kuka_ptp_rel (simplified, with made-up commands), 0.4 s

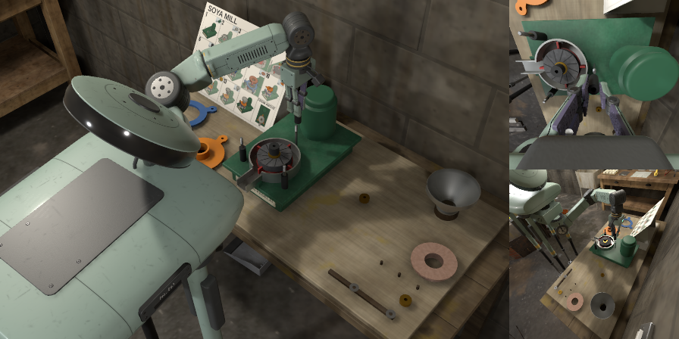R joints -56 116 74 90 63 104 58, 715 47 252, 0 0 -100, 99 -15 0, 17. Torso joints 589. Base. Camera -303 -647 1285, 53 45 -72, 61 -79 -5

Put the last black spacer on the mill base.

PTP_REL {A1 -0.67, A2 -0.23, A3 1.46, A4 0.81, A5 0.16, A6 -1.59, A7 -0.44}
GRIP(0.5)
